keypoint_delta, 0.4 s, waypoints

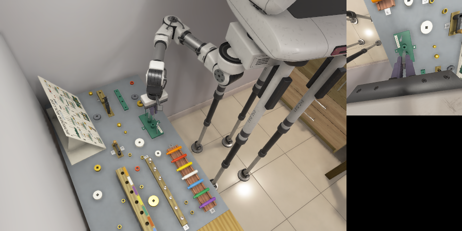R -5 912 681, 0 100 0, -86 0 -51, 8. Base. Camera 1056, 8 81 59, 100 -10 0

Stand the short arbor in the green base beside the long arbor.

R501534499492501497505501505 B500500500
